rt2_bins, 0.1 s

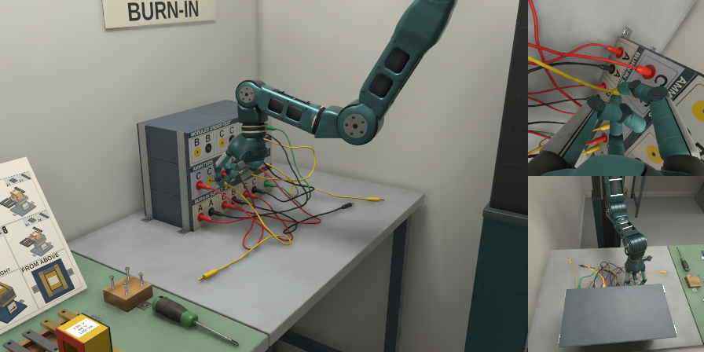R 553 108 976, 56 8 -83, 83 -7 55, 19, tips 0 30 106, 10 6 150, -10 6 150. Base. Camera -256 1079 1441, 55 -77 -34, -82 -58 -1

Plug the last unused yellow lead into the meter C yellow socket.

0 128 128 128 127 129 128 222 128 128 128 128 128 128 128 128 128 128 128 128
